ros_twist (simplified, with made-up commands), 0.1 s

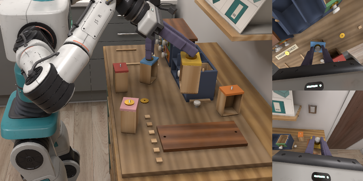R 483 -349 346, 81 -11 -57, -14 -99 -1, 24. L 448 68 141, 0 0 -100, -39 -92 0, 35. Base. Camera 209 -1181 724, 13 85 -51, 99 -14 2

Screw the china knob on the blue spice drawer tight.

right_twist: {linear: {x: 0.000, y: 0.000, z: 0.000}, angular: {x: 0.00, y: 0.00, z: 0.00}}
right_gripper: {position: 0.000}
left_twist: {linear: {x: 0.000, y: 0.001, z: 0.009}, angular: {x: 0.00, y: 0.00, z: 2.09}}
left_gripper: {position: 0.035}
cmd_vel: {linear: {x: 0.000, y: 0.000}, angular: {z: 0.00}}
